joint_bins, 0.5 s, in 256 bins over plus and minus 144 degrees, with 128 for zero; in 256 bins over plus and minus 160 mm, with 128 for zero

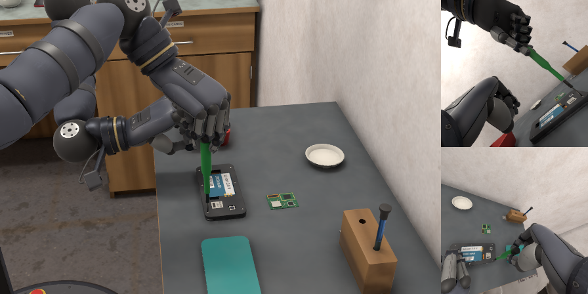R joints 18 35 -52 123 -2 -94 75, 437 -162 1023, 3 -1 -100, 94 -34 3, 3, tips 16 33 124, 16 57 125, 6 45 63, -10 43 56, -22 42 51. L joints 12 -3 -82 62 -85 -90 105, 428 -50 955, 84 25 -49, -51 3 -86, 0, tips 21 -44 80, 18 -48 125, 6 -43 74, -10 -40 67, -22 -39 60. Torso joints 923. Base. Camera 509 -868 1489, -6 83 -56, 100 7 -1

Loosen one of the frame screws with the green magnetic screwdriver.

128 128 128 128 128 128 128 0 128 128 128 128 128 128 128 128 128 128 128 128 128 128 128 128 128 128 128 128 128 128 0 128 128 128 128 128 128 128 128 128 128 128 128 128 128 128 128 128 128 128
